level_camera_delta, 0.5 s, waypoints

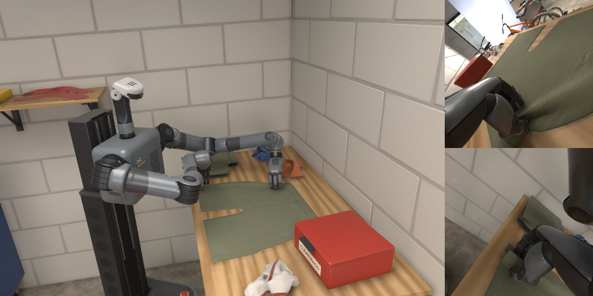R -155 826 1567, 0 100 -2, -9 2 100, 27, tips 17 24 124, 25 68 125, 6 67 124, -14 66 121. L 204 826 1532, 4 100 -2, 17 1 99, 28, tips 17 -22 124, 25 -68 125, 6 -66 125, -14 -66 121. Base. Camera 844, -2 37 93, 100 6 0

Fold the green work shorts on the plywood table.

R502503492499500500482t500508500i499488499m500491500r501490500 L500503493500500500480t500490500i499512499m500510500r500510500 B500500500
